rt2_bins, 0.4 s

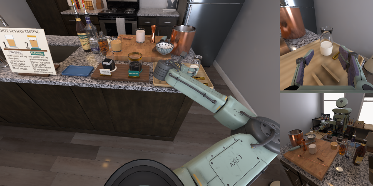R 808 -219 75, 66 -67 -34, -71 -70 1, 75. Base. Head 5 45. Camera 237 7 425, 71 6 -71, 9 -100 0

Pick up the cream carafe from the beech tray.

0 152 104 117 128 128 128 95 128 128 128 128 128
